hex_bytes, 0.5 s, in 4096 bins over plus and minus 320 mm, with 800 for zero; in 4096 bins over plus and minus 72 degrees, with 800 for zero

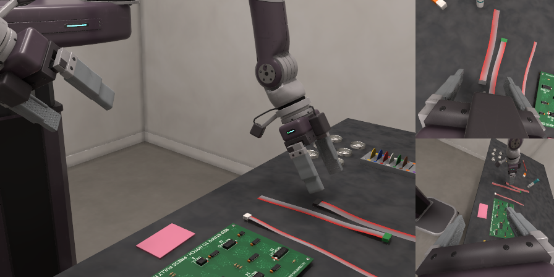R -177 172 571, 54 68 49, 84 -43 -33, 94. L 231 354 756, 43 85 -30, -57 0 -82, 94. Camera 423, 1 35 94, 100 -2 0

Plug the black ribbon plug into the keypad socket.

80080080180080080000081281E8057FF812816000
